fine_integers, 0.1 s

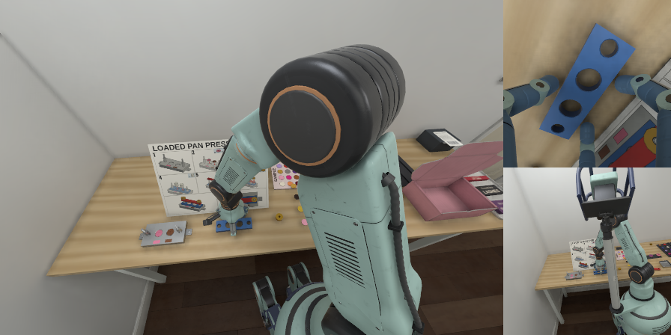R 321 165 21, 1 0 -100, 97 -23 1, 67, tips 0 -42 146, 36 21 147, -36 21 147. Base. Camera 50 185 659, 61 -21 -77, -33 -95 0
32139,16532,2091,24601,19526,114,6705,0,-4182,14642,3575,2074,14655,-3580,2086,14667,0,0,0

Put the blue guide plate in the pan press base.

32107,16511,1412,24524,19627,102,6742,0,-4208,14647,3609,2089,14660,-3615,2101,14673,-16,10,-1
